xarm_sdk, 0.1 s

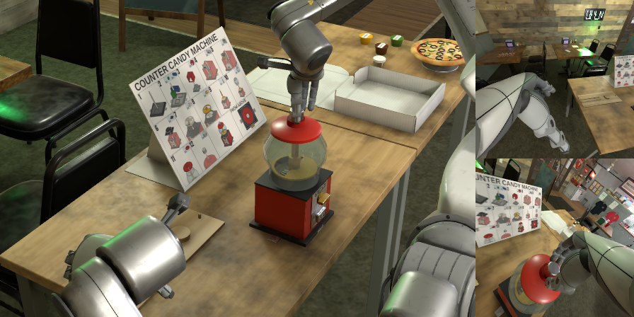R 541 -240 297, 4 -1 -100, 38 -92 2, 35, tips 14 25 134, 25 76 135, 7 76 135, -12 77 131. L 443 450 392, 8 -54 -84, -99 -14 0, 104, tips 9 10 133, 25 -112 135, 6 -113 135, -11 -113 131. Base. Camera -109 1046 1092, 45 -71 -54, -85 -53 0
right.set_servo_cartesian([541.1, -239.6, 297.1, 178.7, -1.9, 22.6])
right.set_gripper_position(287)
right.move_thumb(14.4, 24.9, 134.1)
right.move_index(24.9, 76.0, 135.0)
right.move_middle(6.8, 76.4, 135.2)
right.move_ring(-11.5, 76.8, 131.4)
left.set_servo_cartesian([442.5, 449.8, 392.4, -179.9, -33.1, -82.1])
left.set_gripper_position(850)
left.move_thumb(8.8, 9.9, 133.1)
left.move_index(24.9, -112.4, 134.9)
left.move_middle(6.5, -112.6, 135.3)
left.move_ring(-11.4, -113.3, 131.3)
base.move(0.0, 0.0, 0.0)

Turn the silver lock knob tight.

right.set_servo_cartesian([542.0, -239.6, 298.6, 178.2, -2.3, 51.6])
right.move_thumb(14.1, 24.8, 134.1)
right.move_middle(6.8, 76.5, 135.3)
left.set_servo_cartesian([442.8, 449.5, 392.2, -179.9, -33.0, -82.1])
left.move_middle(6.5, -112.5, 135.3)
base.move(-0.1, 0.1, 0.0)
